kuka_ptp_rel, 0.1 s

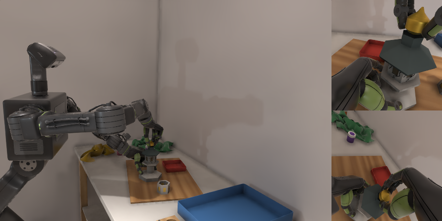R joints 99 23 -94 97 -101 55 -145, 502 38 184, -2 3 -100, 71 70 1, 18, tips 14 32 123, 24 65 125, 6 64 125, -10 41 57, -22 41 51. L joints 44 37 -73 119 2 -74 127, 491 58 39, 37 -56 -74, -84 -54 -1, 48, tips 21 -5 124, 17 -91 125, 6 -44 72, -10 -41 64, -21 -40 58. Torso joints 384. Base. Camera 394 -1138 569, 15 97 -18, 99 -14 3

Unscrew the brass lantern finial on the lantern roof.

R: PTP_REL {A1 -0.21, A2 0.03, A3 0.28, A4 -0.50, A5 1.26, A6 -0.10, A7 -2.41}
R: GRIP(19.9)
R: SET_thumb({thumb_x -0.2, thumb_y -4.5, thumb_z 1.0})
R: SET_index({index_x 0.5, index_y 3.4, index_z 0.5})
R: SET_middle({middle_x 0.0, middle_y 3.1, middle_z 0.6})
L: GRIP(32.5)
